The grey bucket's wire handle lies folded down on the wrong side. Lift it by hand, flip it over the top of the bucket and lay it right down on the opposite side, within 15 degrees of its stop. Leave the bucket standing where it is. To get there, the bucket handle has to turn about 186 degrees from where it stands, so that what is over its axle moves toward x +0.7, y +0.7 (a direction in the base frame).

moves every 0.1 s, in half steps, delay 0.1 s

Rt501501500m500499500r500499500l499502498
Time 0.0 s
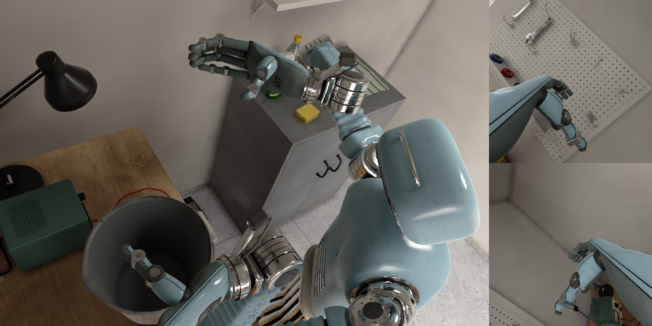C550 R506600382430506429429497570108t516523626i525655627m507655627r489656622l472656603e572630454 L475616288407502536536510593108t516477626i525345627m507345627r489344622l472344603e519690284

Rt499508502m500496500
Rt496508502
Rt494515502
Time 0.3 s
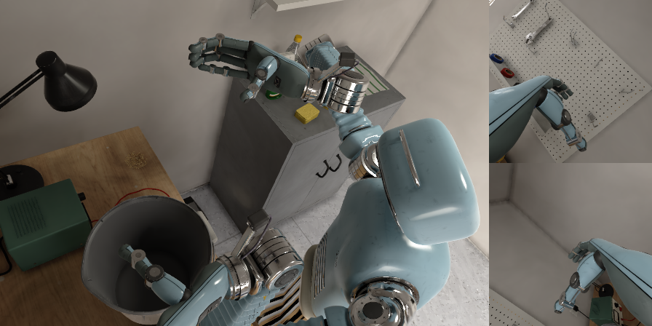C550 R506600382430506429429497570108t516527627i525655627m507652627r489655622l472656603e572630454 L475616288407502536536510593108t516477626i525345627m507345627r489344622l472344603e519690284

Rt496515502
Rt499514502
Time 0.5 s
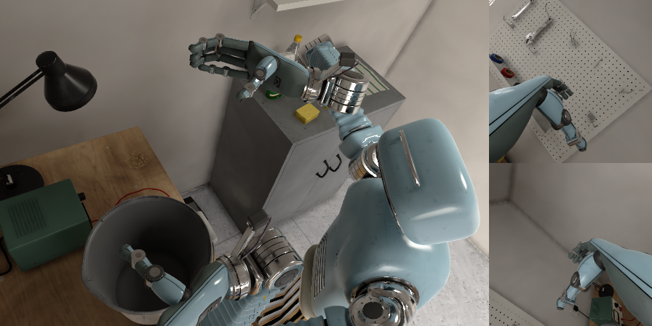C550 R506600382430506429429497570101t511536629i525655627m507651627r489655622l472655603e572630454 L475616288407502536536510593108t516477626i525345627m507345627r489344622l472344603e519690284

Rt501514501
Rt501513500
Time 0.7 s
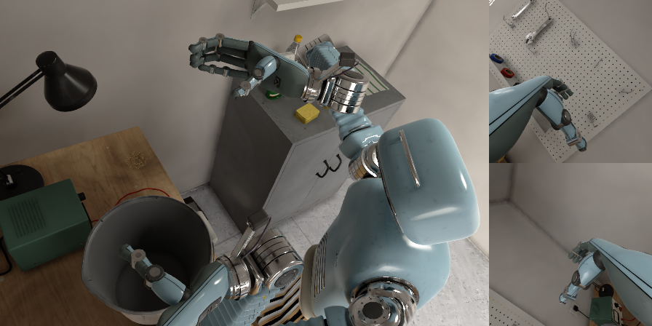C550 R506600382430506429429497570093t511544630i525655627m507651627r489655622l472655603e572630454 L475616288407502536536510593108t516477626i525345627m507345627r489344622l472344603e519690284

Rt501510500
Rt501511500
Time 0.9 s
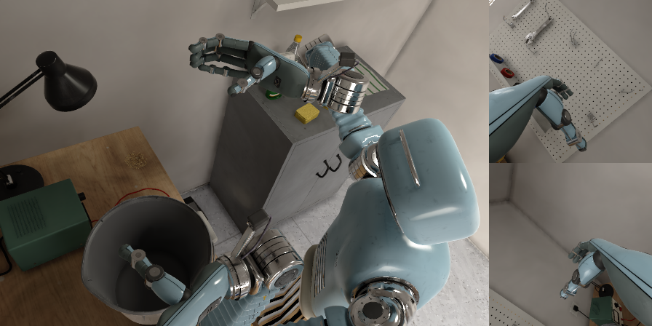C550 R506600382430506429429497570084t512553630i525655627m507651627r489655622l472655603e572630454 L475616288407502536536510593108t516477626i525345627m507345627r489344622l472344603e519690284

Rt502512499
Rt501510499
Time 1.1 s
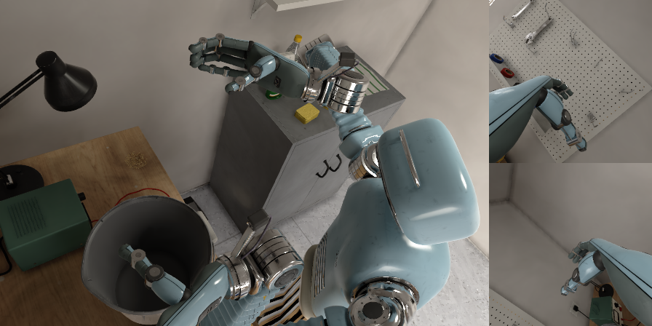C550 R506600382430506429429497570078t513559630i525655627m507651627r489655622l472655603e572630454 L475616288407502536536510593108t516477626i525345627m507345627r489344622l472344603e519690284

Rt501508499
Rt501509498
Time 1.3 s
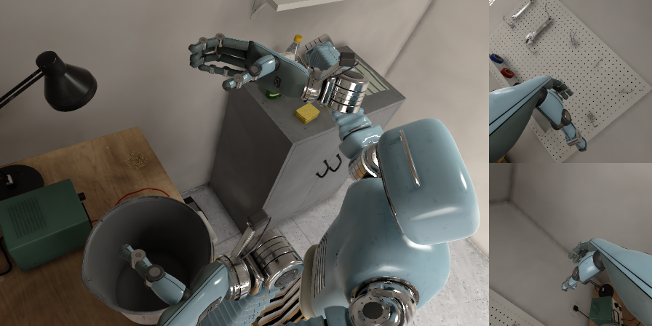C550 R506600382430506429429497570071t514566629i525655627m507651627r489655622l472655603e572630454 L475616288407502536536510593108t516477626i525345627m507345627r489344622l472344603e519690284

R500508503504498502500t502510498
R497518508511494504500t502511497
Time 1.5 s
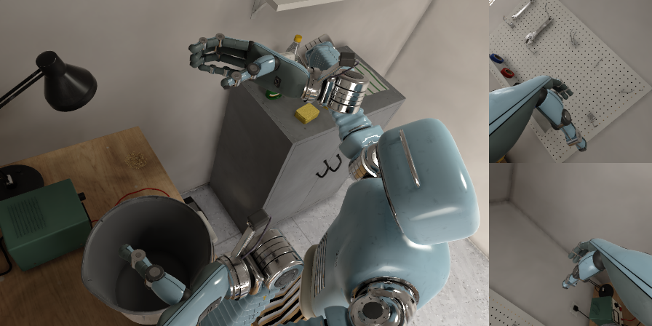C550 R506600382430506429428497570066t514571628i525655627m507651627r489655622l472655603e573631454 L475616288407502536536510593108t516477626i525345627m507345627r489344622l472344603e519690284

R495530515517488507500
R493542519524482509500e567556540
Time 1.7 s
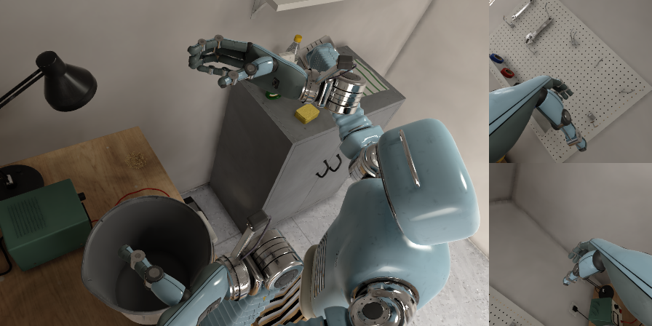C550 R505603383432508427426492567059t516578627i525655627m507651627r489655622l472656603e578635458 L475616288407502536536510593108t516477626i525345627m507345627r489344622l472344603e519690284

R493546514529480509500t500501500e529594527
R494544508530480510500e507612517 Le500500500
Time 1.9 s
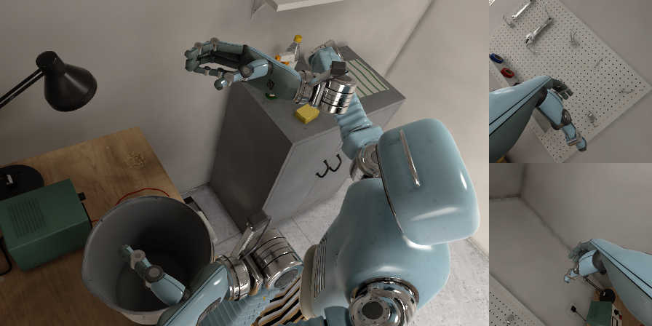C550 R505608385437514423422483560057t516580626i525655627m507651627r489655622l472656603e582644461 L475616288407502536536510593108t516477626i525345627m507345627r489344622l472344603e519690284

R490542504528482510500e524588516
R492540497528482510500t500501500e543550516
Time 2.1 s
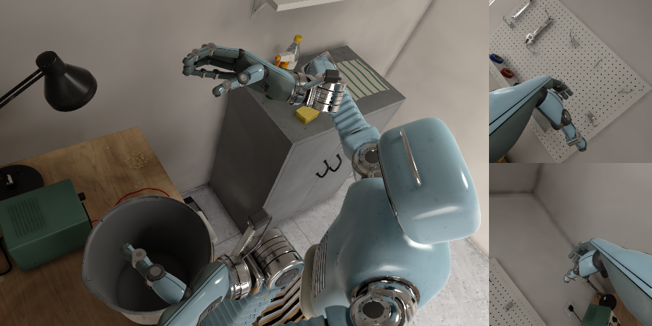C550 R504613385443520421419473552057t516580626i525655627m507651627r489655622l472656603e584654463 L475616288407502536536510593108t516477626i525345627m507345627r489344622l472344603e519690284

R498534491529480512500
R498534489528480510500
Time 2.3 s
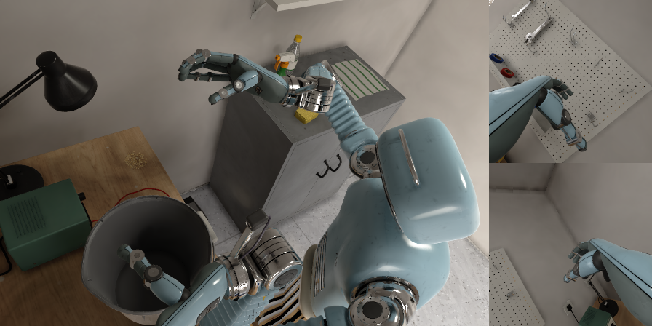C550 R503618385448527419417465542056t516581626i525655627m507651627r489655622l472656603e590658464 L475616288407502536536510593108t516477626i525345627m507345627r489344622l472344603e519690284

R497534484528480510500
R498536480528480510500
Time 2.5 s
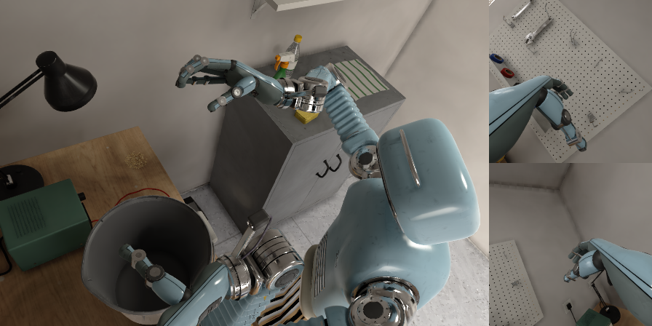C550 R503622383453533418415457532056t516581626i525655627m507651627r489655622l472656603e594659465 L475616288407502536536510593108t516477626i525345627m507345627r489344622l472344603e519690284

R501536477528480510500
R506536476529482509500
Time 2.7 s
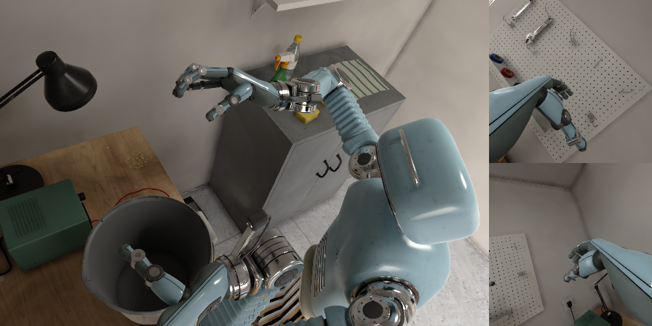C550 R503626381458540419415451520056t516581626i525655627m507651627r489655622l472656603e596659465 L475616288407502536536510593108t516477626i525345627m507345627r489344622l472344603e519690284

R507536475529482509500
R507538472530480510500
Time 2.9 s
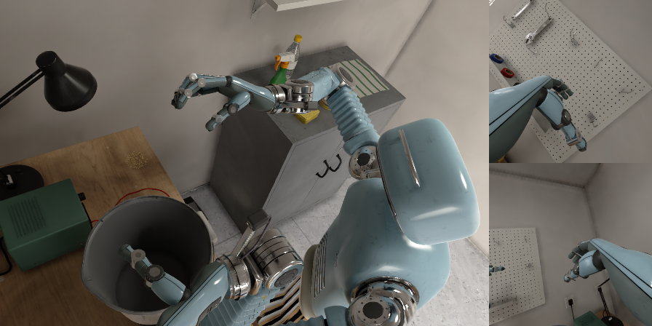C550 R504630378461548421416446508056t516581626i525655627m507651627r489655622l472656603e598657466 L475616288407502536536510593108t516477626i525345627m507345627r489344622l472344603e519690284

R510542472529480512500
R513544473528480510500
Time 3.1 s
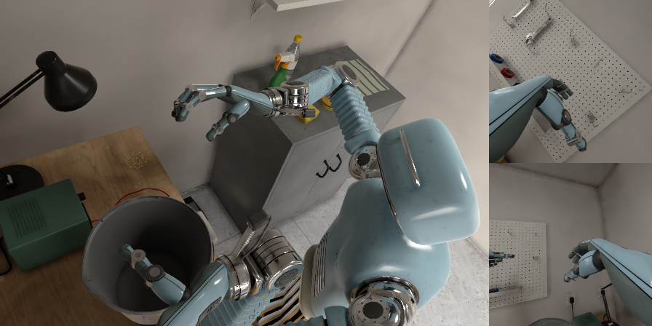C550 R505635375465555424419442495056t516581626i525655627m507651627r489655622l472656603e600654466 L475616288407502536536510593108t516477626i525345627m507345627r489344622l472344603e519690284

R516546473529480509500
R517548474529480509500
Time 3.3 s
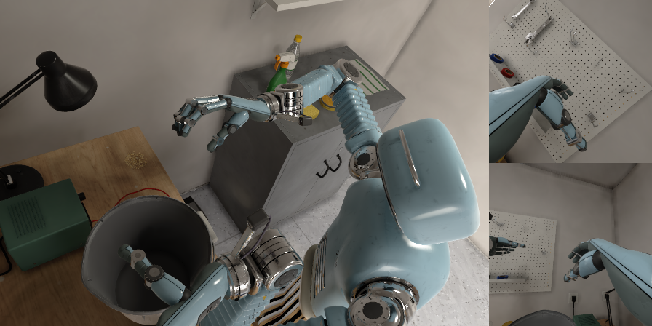C550 R507641372468562428422440483056t516581626i525655627m507651627r489655622l472656603e601651466 L475616288407502536536510593108t516477626i525345627m507345627r489344622l472344603e519690284

R521554476529480509500
R524558479529482509500
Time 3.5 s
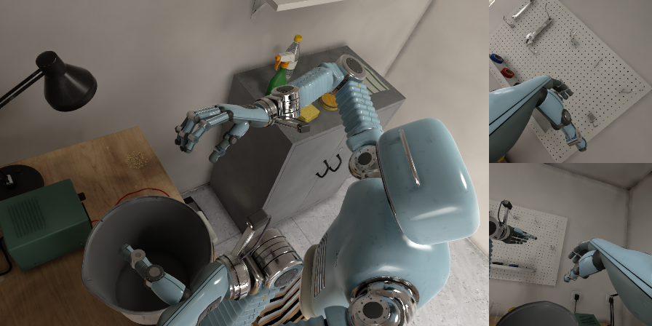C550 R509647370471568433426440470056t516581626i525655627m507651627r489655622l472656603e601647465 L475616288407502535535510593108t516477626i525345627m507345627r489344622l472344603e519690284

R525562480530482510500
R528566483530480510500
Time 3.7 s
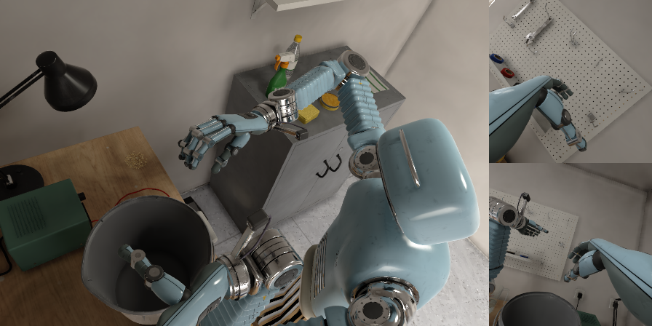C550 R512654368473574439431441459056t516581626i525655627m507651627r489655622l472656603e601643465 L475616288407502535535510593108t516477626i525345627m507345627r489344622l472344603e519690284

R529572488529480509500
R530576492529480509500
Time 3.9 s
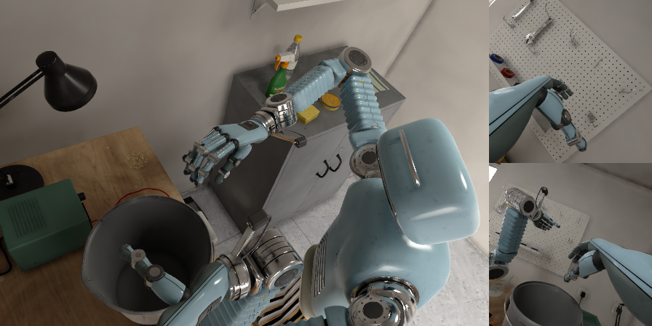C550 R515661367474580446437443447056t516581626i525655627m507651627r489655622l472656603e601640464 L475616288407502535535510593108t516477626i525345627m507345627r489344622l472344603e519690284

R530576495528482507500
R526570499525484507500e495478497
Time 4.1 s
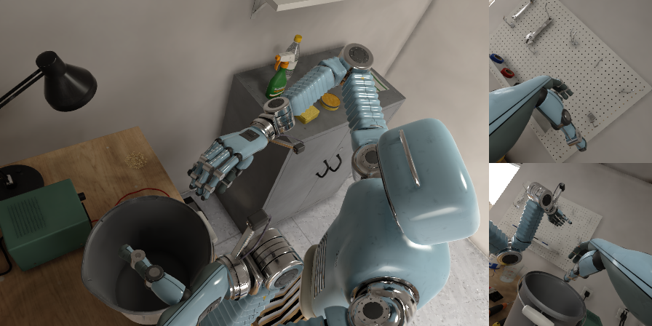C550 R518670366474584453444447437056t516581626i525655627m507651627r489655622l472656603e601638464 L475616288407502536536510593108t516477626i525345627m507345627r489344622l472344603e519690284

R521558500518488505500e490484495
R515542502513492502500
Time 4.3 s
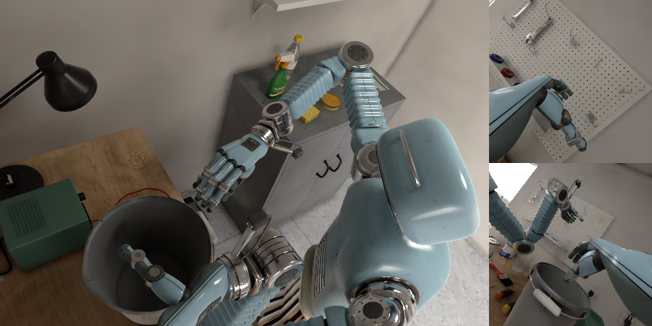C550 R520677367474587458449451429056t516581626i525655627m507651627r489655622l472656603e600636463 L475616288407502536536510593108t516477626i525345627m507345627r489344622l472344603e519690284

R511526501508494501500
R506512500
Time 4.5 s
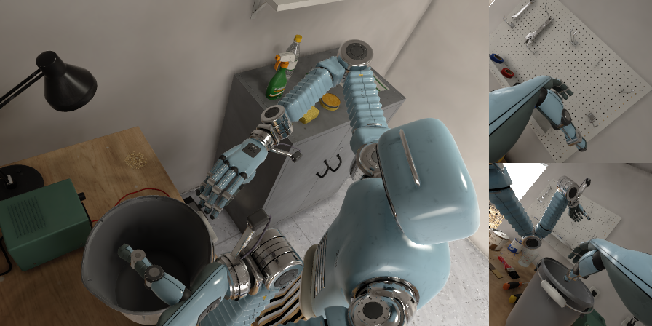C550 R522681367474588461451453426056t516581626i525655627m507651627r489655622l472656603e600635463 L475616288407502536536510593108t516477626i525345627m507345627r489344622l472344603e519690284

R502506499
hold
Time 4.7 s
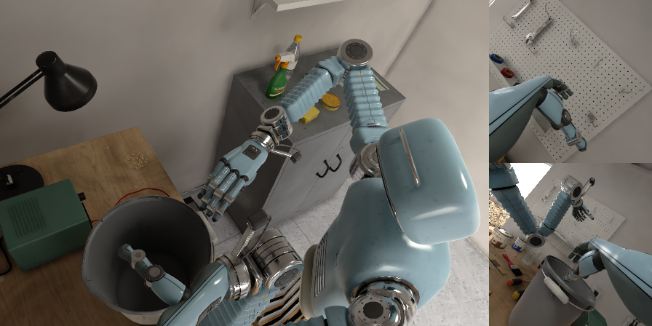C550 R522682367475589461452454425056t516581626i525655627m507651627r489655622l471656603e600636463 L475616288407502536536510593108t516477626i525345627m507345627r489344622l472344603e519690284

hold
R497502500
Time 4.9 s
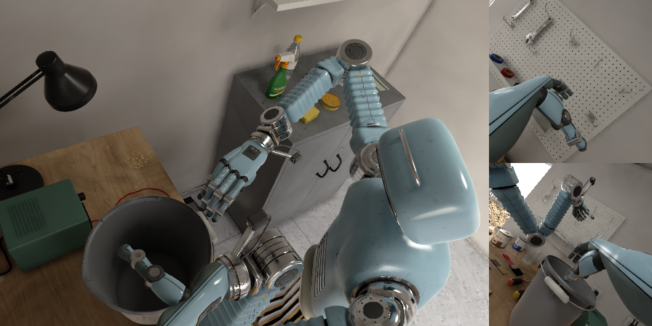C550 R522682367475589461452454425056t516581626i525655627m507651627r489655622l471656603e600636463 L475616288407502536536510593108t516477626i525345627m507345627r489344622l472344603e519690284

R479520500500502497500
R463540500498502494500e457524500
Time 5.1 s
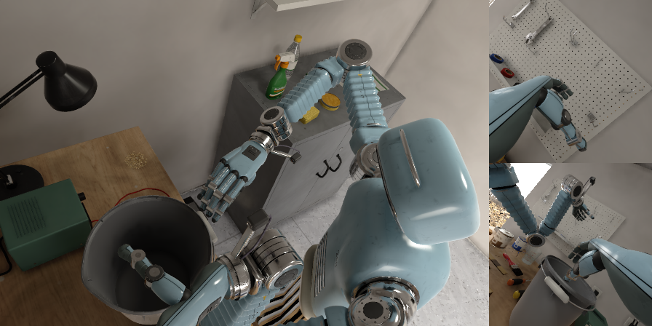C550 R521683367475589462452454425056t516581626i525655627m507651627r489655622l471656603e597637463 L475616288407502536536510593108t516477626i525345627m507345627r489344622l472344603e519690284

R472558501e462540502
R489568499e478558506
